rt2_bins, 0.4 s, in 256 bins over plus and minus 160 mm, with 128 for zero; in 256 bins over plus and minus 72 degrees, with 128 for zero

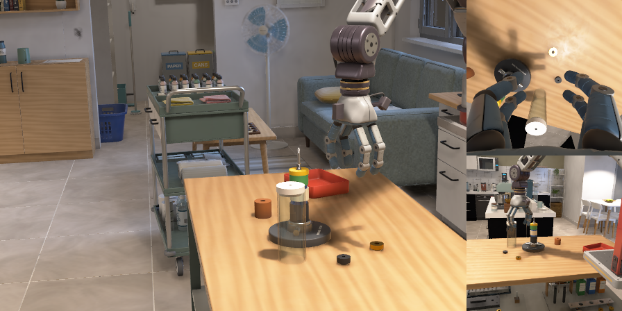R 694 402 185, 0 0 -100, -41 91 0, 65, tips 18 -41 147, 18 40 147, -18 40 146, -18 -41 147. Camera 1114 1885 572, -11 -97 -23, -99 12 -3

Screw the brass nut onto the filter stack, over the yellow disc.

0 109 144 59 128 128 154 123 128 128 128 128 128 128 128 128 128 128 128 128
